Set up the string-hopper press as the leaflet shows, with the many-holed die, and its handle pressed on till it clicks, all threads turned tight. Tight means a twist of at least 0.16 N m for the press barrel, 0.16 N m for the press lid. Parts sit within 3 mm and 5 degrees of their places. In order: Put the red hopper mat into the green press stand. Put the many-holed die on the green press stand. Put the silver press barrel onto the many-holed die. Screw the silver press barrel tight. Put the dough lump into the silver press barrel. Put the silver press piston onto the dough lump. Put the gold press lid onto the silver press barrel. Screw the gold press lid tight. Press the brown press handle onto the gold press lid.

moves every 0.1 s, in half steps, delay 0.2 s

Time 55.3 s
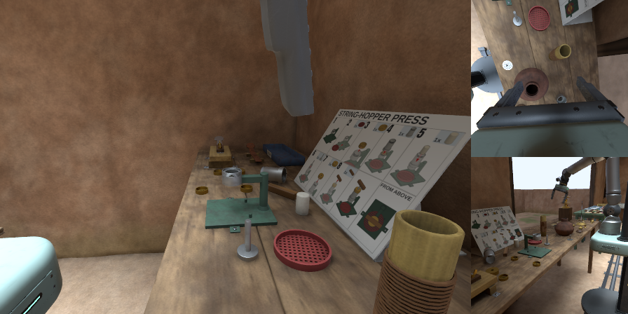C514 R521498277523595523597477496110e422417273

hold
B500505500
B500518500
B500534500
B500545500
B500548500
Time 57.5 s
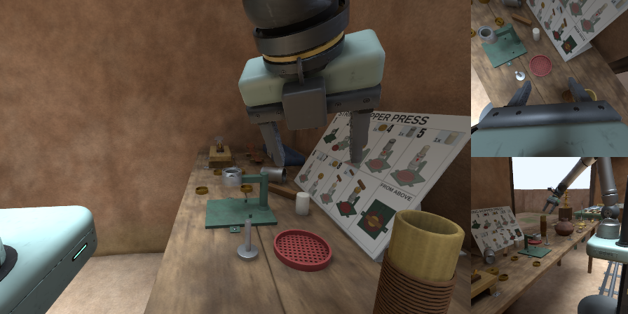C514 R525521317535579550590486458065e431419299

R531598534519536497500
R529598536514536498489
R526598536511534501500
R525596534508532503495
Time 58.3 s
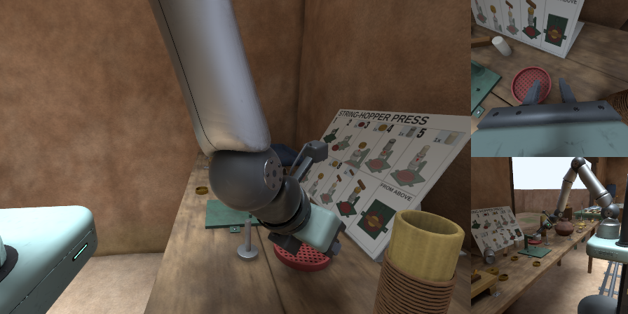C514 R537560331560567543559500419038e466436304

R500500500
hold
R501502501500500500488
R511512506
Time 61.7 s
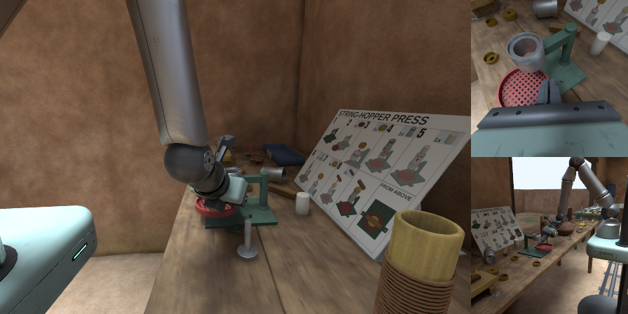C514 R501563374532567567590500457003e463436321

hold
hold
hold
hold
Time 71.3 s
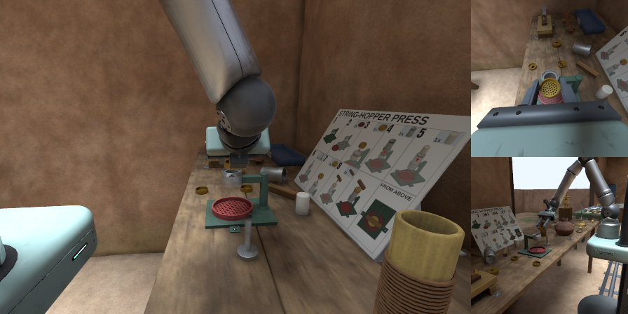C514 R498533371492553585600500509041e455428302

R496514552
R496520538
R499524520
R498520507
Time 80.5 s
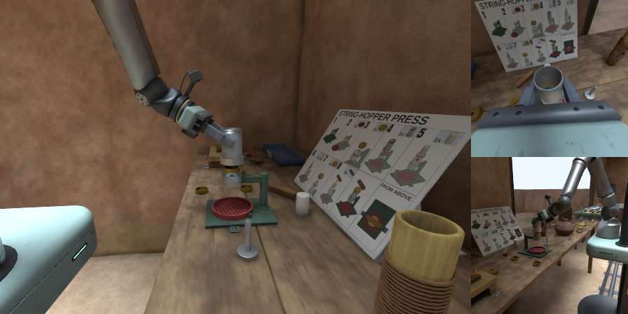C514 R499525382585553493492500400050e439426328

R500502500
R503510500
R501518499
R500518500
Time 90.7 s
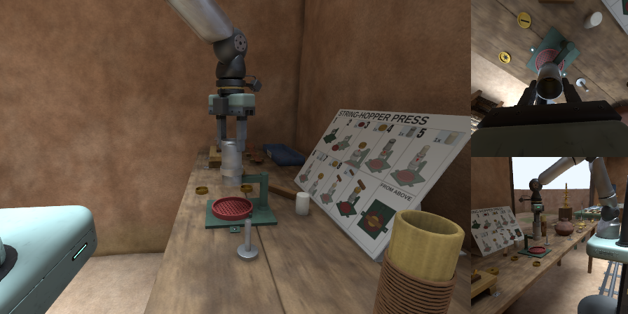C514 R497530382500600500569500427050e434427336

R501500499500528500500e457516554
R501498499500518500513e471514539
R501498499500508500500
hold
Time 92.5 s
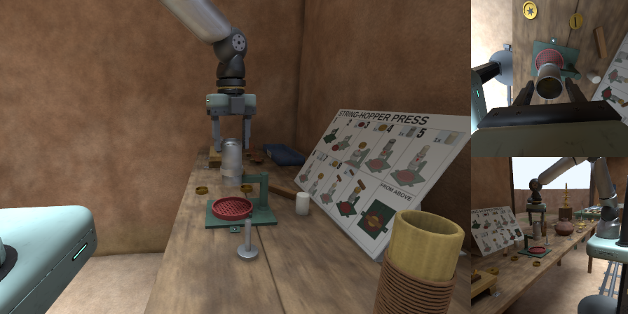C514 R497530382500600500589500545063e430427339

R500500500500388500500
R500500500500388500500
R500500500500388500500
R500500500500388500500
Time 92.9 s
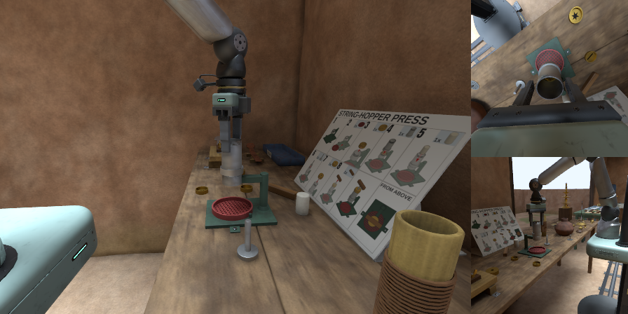C514 R497529382500600500514500599063e435426334

R500500500500390500500
R500500500500390500500
R500500500500388500500
R500500500500388500500
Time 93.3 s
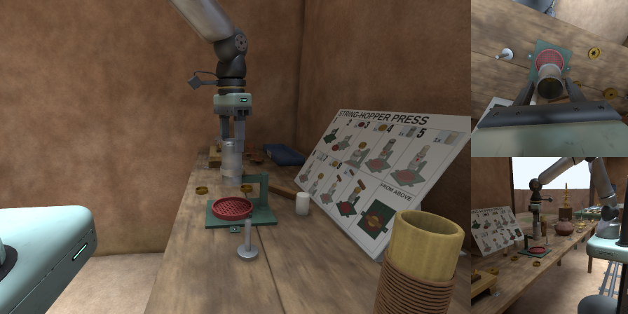C514 R497529382500600500444500583063e437426332

R500500500500390500500e507500493
R500500500500388500500
R500500500500388500500
R501500499500388500500
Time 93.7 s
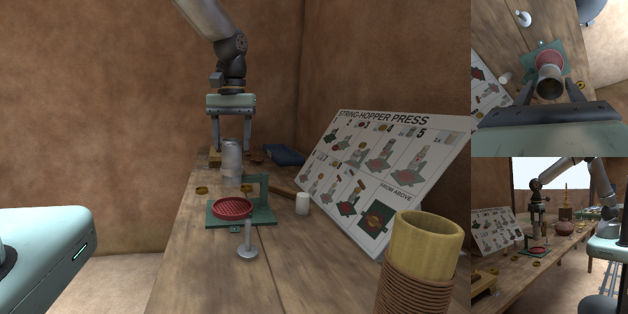C514 R497529382500600500401500512063e439426329

R500500500500388500500
R500500500500390500500
R500500500500390500500
R500500500500388500500
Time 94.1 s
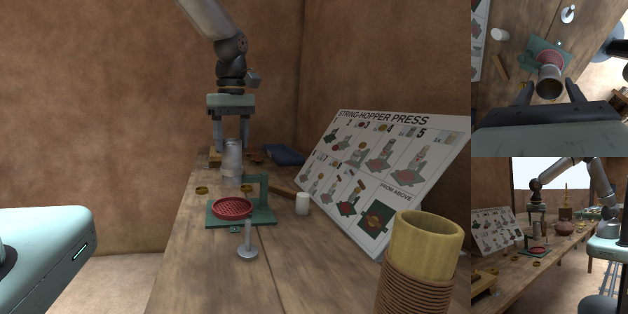C514 R497529382500600500426500433063e442426326

R500500500500388500500
R500500500500388500500
R500500500500392500500e510502491
R500500500500408500500
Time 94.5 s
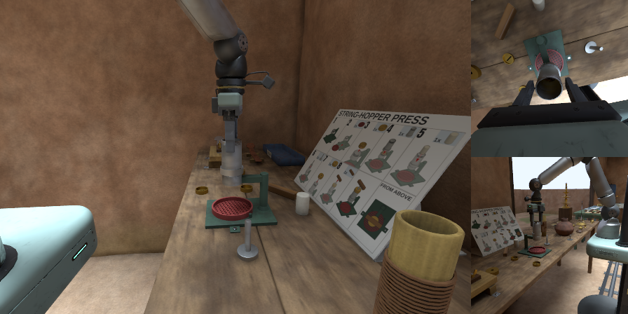C514 R497529382500600500501500400063e445426323

R500500500500428500500
R500500500500452500500e517504483
R500500500500470500460e526508475
R500500500501486501460
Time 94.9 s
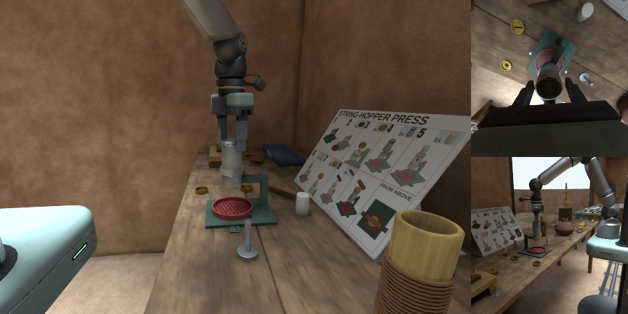C514 R497529382500600500566500424063e447427321

R500500500501496501460
R501500499500500500490
R501500499500502500490
R501500499500502500490
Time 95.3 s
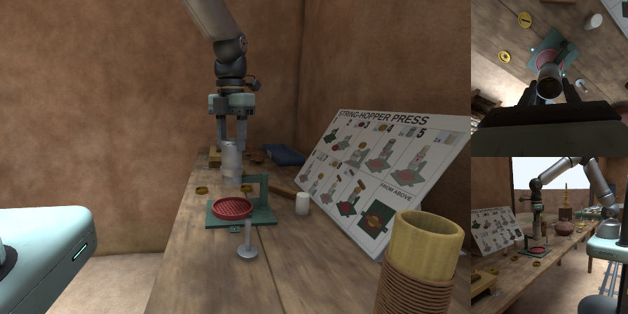C514 R497529382500600500576500435050e451428317

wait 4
R501500499500534500500
R501500499500570500500
R501500499500592500500
R501500499500606500500
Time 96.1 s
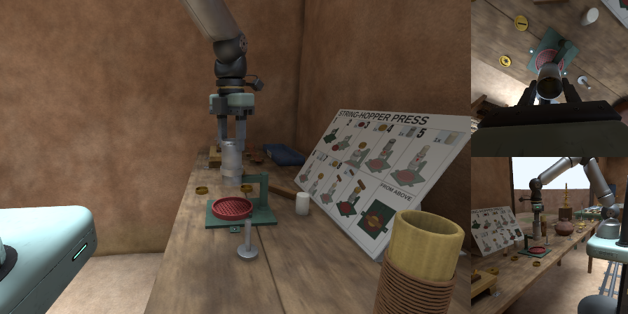C514 R497529382500600500563500422050e450428318

R501500499500612500500
R501500499500614500500
R501500499500614500500
R501500499500612500500
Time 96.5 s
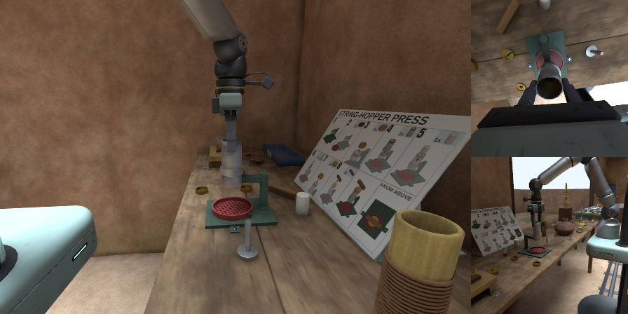C514 R497529382500600500489500401050e447427321

R501500499500612500500
R501500499500612500500
R501500499500612500500
R501500499500612500500
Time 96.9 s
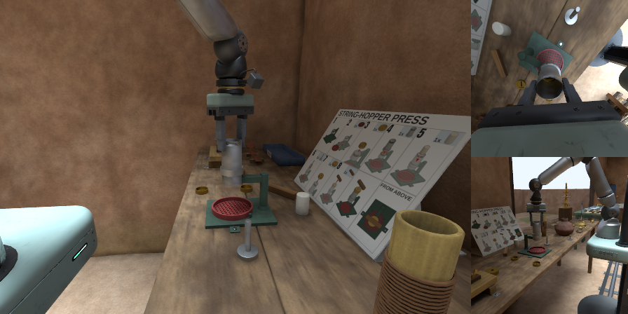C514 R497530382500600500418500443050e444426324

R501500499500614500500
R501500499500612500500
R500500497500612500500
R500500497500612500500
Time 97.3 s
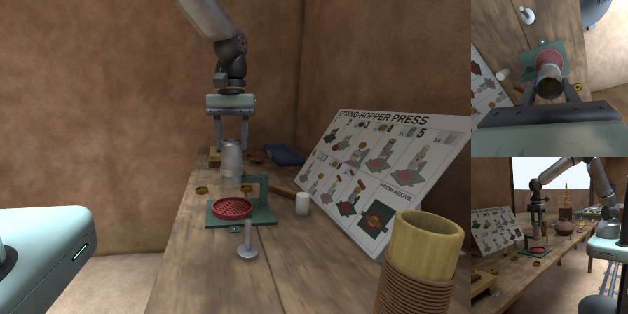C514 R497530382500600500403500525050e442426327

R500500497500612500500
R500500497500612500500
R500500497500612500500
R500500497500612500500e483500520
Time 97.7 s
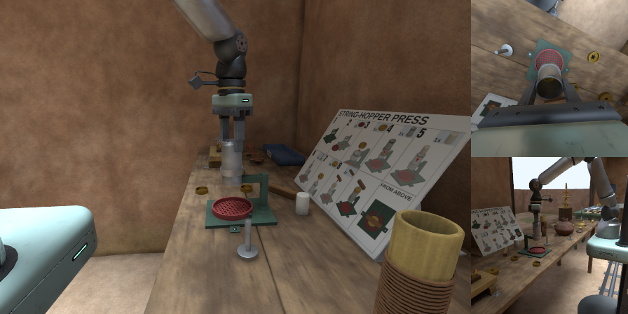C514 R497530382500600500455500589050e439426329

R500500497500612500500
R500500500500612500500
R501500499500612500500
R501500499500612500500
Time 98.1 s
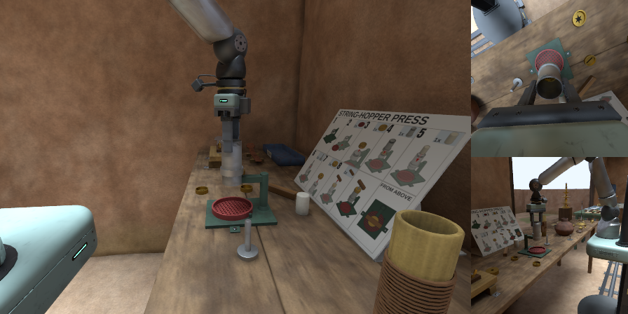C514 R497530382500600500537500593050e436426333

R501500499500612500500
R500500500500612500500
R500500500500612500500
R501500499500610500500
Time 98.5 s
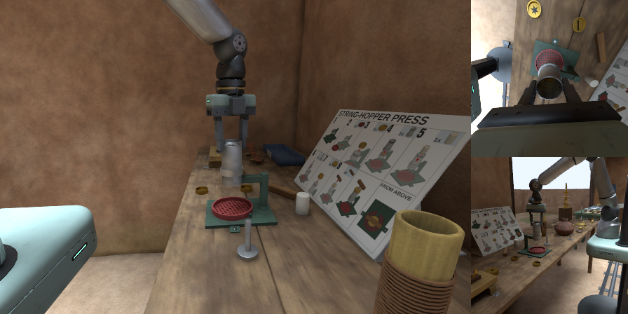C514 R497530382500600500594500533050e433427336

R501500499500610500500
R501500499500608500500
R501500499500592500500
R501500499500574500500e483508523
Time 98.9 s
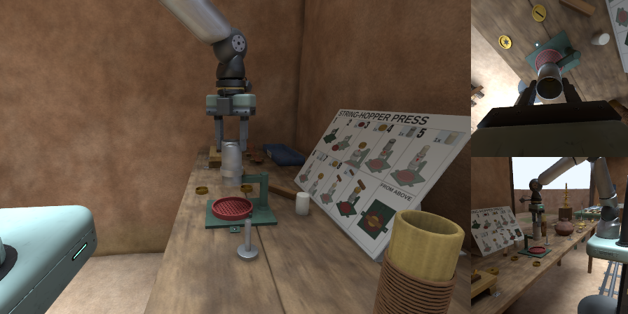C514 R497530382500600500587500451050e430427340

R501500499500550500500e480510526
R501500499500530500513e480512529
hold
hold
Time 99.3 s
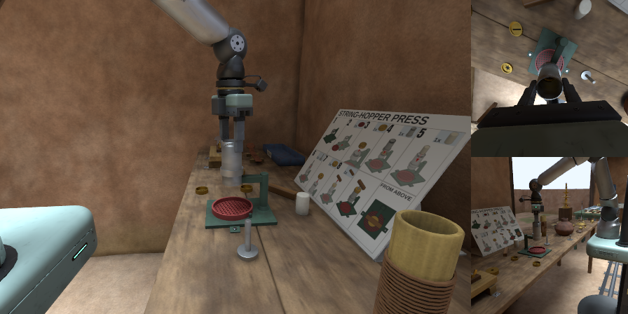C514 R497530382500600500554500416050e427429344

R500500500500500500500
hold
hold
hold
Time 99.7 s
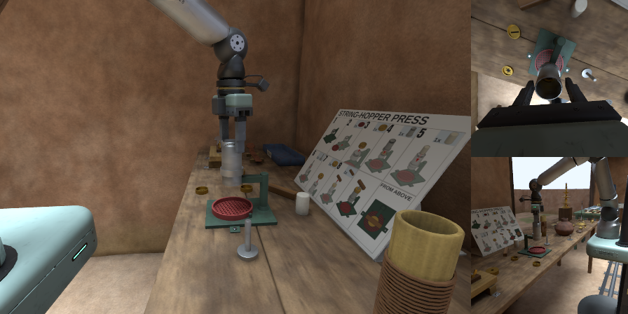C514 R497530382500600500551500414063e425430347

R500500500500466500500e492504509
R500500500500432500500
R499500501500410500500
R501500499501396501500
R500500500500390500500
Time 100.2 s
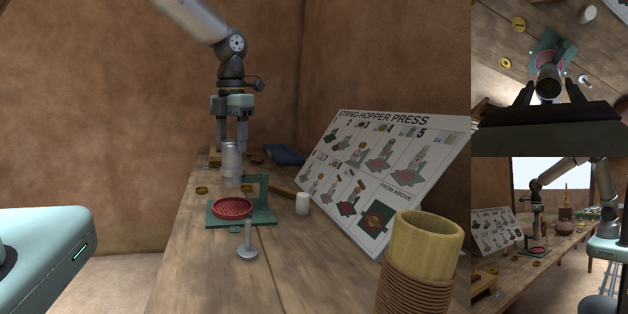C514 R497530382500600500571500430063e425430347

R500500500500390500500
R500500500500388500500
R500500500500388500500
R500498500500390500500
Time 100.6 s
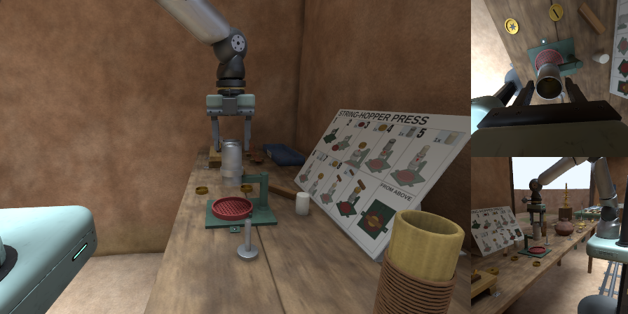C514 R497530382500600500600500503063e429428342

R500500500500390500500
R500500500500388500500
R500500500500388500500
R500500500500390500500
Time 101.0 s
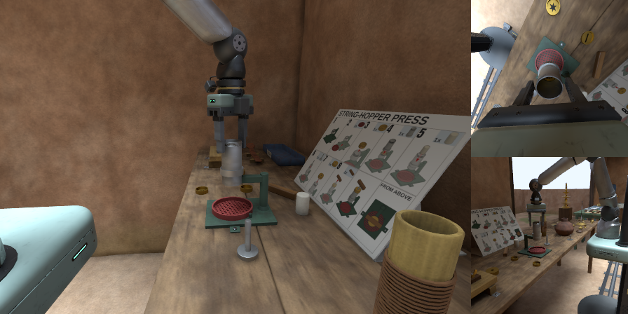C514 R497530382500600500563500577063e432427337

R500500500499390501500
R500500500499388501500
R500500500500388500500
R500500500500390500500
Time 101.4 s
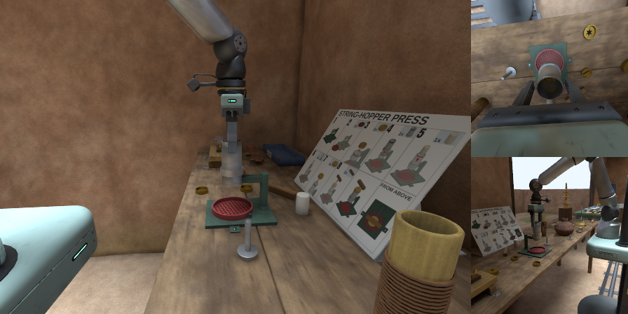C514 R497530382500600500484500599063e435426333

R500500500500390500500
R500500500500388500500
R500500500500388500500e509500492
R500500500500390500500
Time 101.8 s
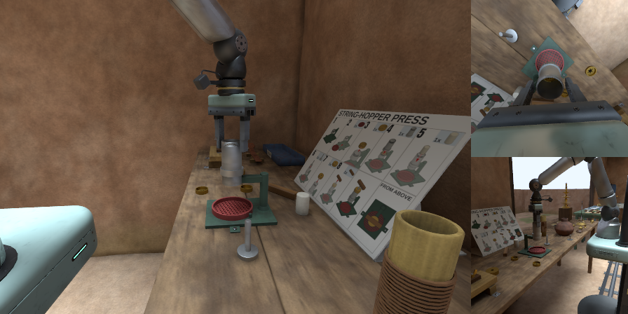C514 R497530382500600500415500553063e438426330

R500500500500390500500
R500500500500388500500
R500500500500388500500
R500500500500388500500
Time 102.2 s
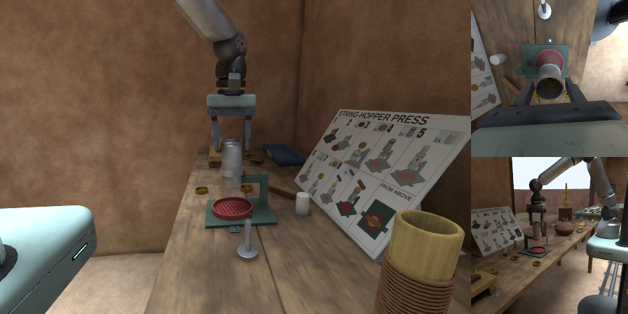C514 R497530382500600500404500472063e441426328

R499500499500390500500
R500500500500390500500
R500500500500388500500
R500500500500388500500e510502491
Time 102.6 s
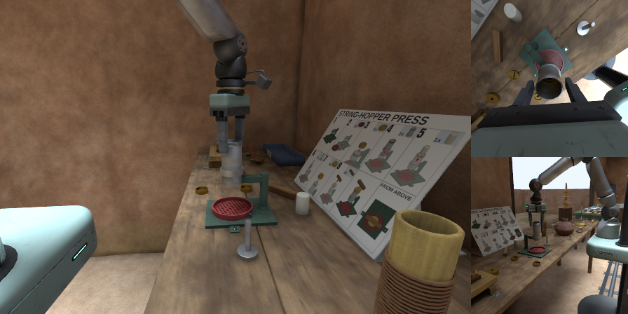C514 R497530382500600500458500409063e444426324

R500500500500392500500
R500500500500408500500
R501500499500428500500
R500500500500452500500
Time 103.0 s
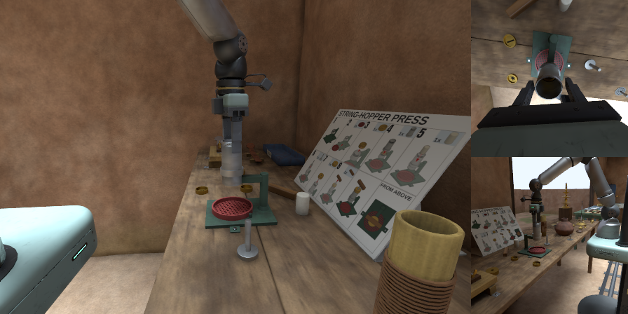C514 R497530382500600500548500412063e447427321

R500502500500472500460e516504485
R500500500500486500460
R501500499500496500460
R501500499500500500490
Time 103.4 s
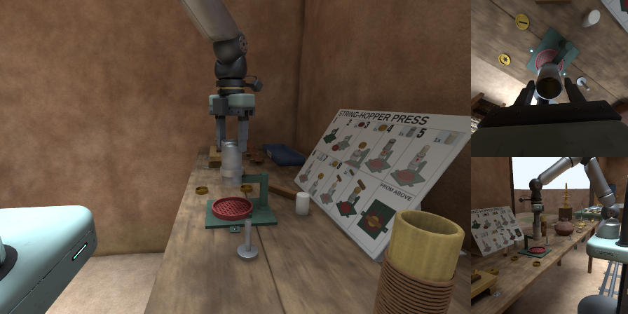C514 R497530382500600500574500432049e450427319

R501500499500502500490
R501500499500502500490
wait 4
R501500499500534500500
R501500499500568500500
R501500499500592500500
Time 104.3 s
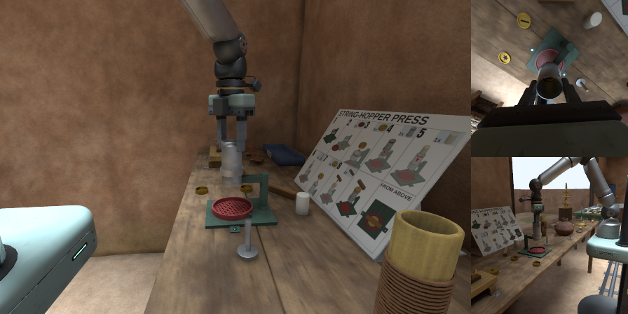C514 R497530382500600500574500433049e450427319

R501500499500606500500
R501500499500612500500
R501500499500612500500
R501500499500612500500
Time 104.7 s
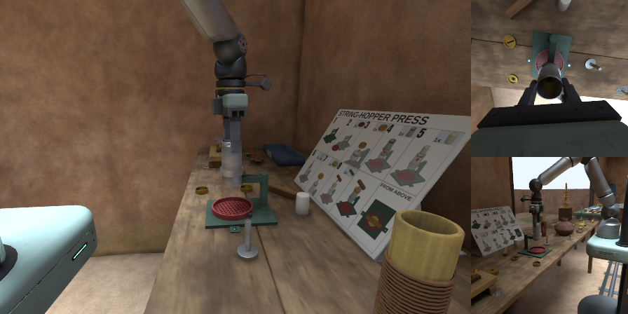C514 R497530382500600500519500402049e447427321

R501500499500612500500
R501500499500612500500
R501500499500612500500
R501500499500612500500
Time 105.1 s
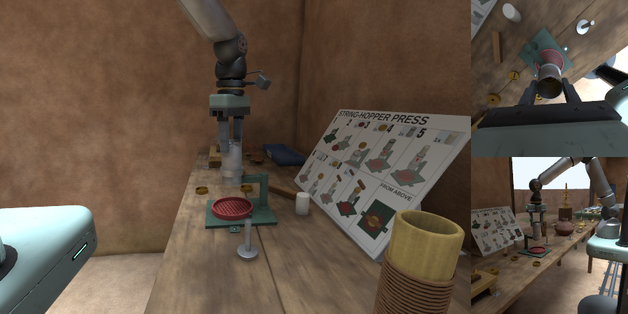C514 R497530382500600500439500421049e444426324

R501500499500612500500
R501500499500612500500
R500500497500612500500
R500500497500612500500
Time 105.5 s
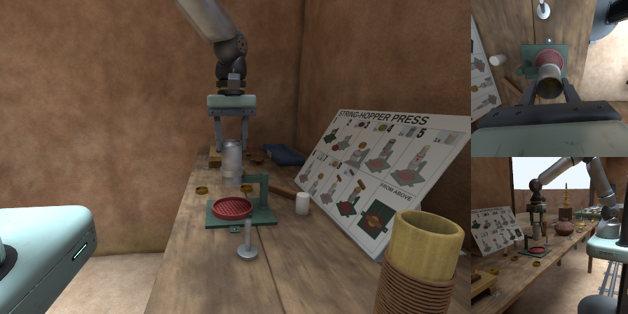C514 R497530382500600500400500494049e442426327

R500500497500612500500
R500500497500612500500
R500500497500612500500
R500500497500612500500e482502519
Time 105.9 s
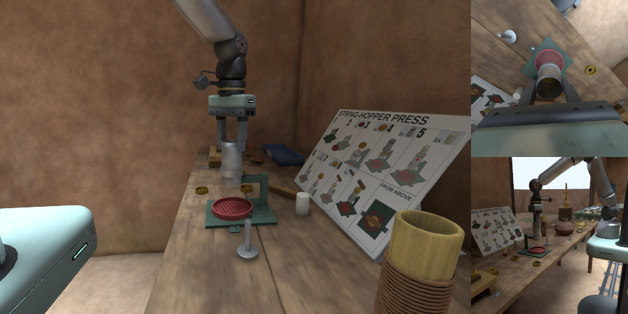C514 R497530382500600500430500571049e439426330

R500500497500610500500
R500500497500612500500
R501500499500612500500
R501500499500612500500
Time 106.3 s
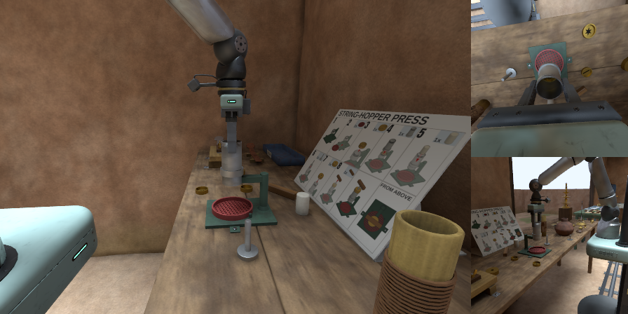C514 R497530382500600500518500598049e435426334

R500500500500612500500
R500500500500610500500
R501500499500608500500
R501500499500598500500
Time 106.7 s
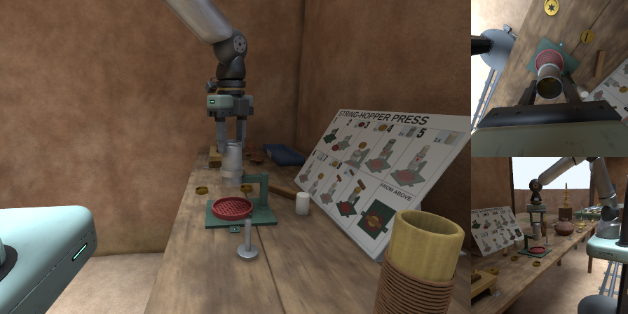C514 R497530382500600500580500560049e433427336

R501500499500584500500
R501500499500570500500
R500500500500562500490
R501500501500554500490
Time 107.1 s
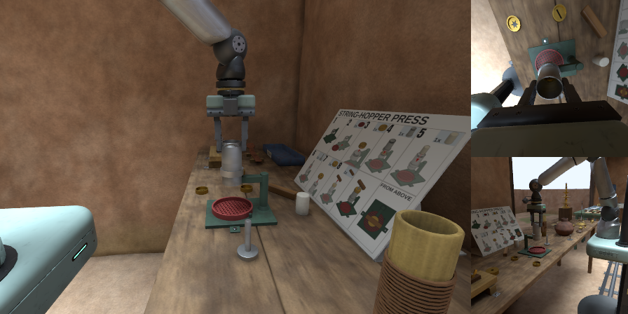C514 R497530382500600500600500493050e431427339

R501500501500548500490
R503500500500544500500
R501500499500542500500
R501500499500528500500
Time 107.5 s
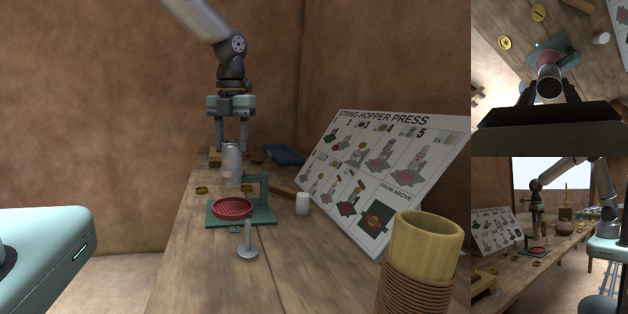C514 R497530382500600500590500456050e429428341

hold
R501500499500506500500
hold
hold
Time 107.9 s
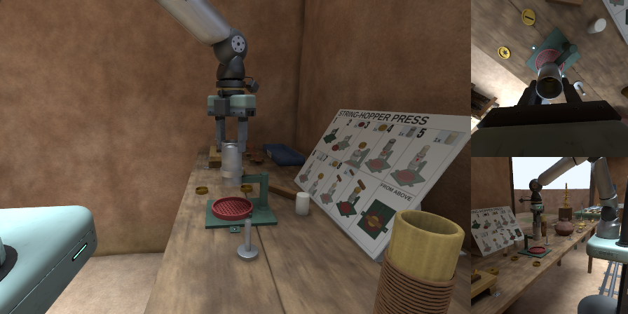C514 R497530382500600500581500441050e429428342

hold
R503500500500502500528
hold
hold
R497500500500502500500
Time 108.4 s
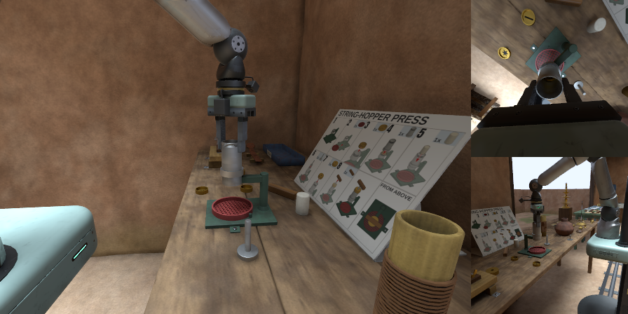C514 R497530382500600500580500440059e429428342

hold
hold
hold
R500480500
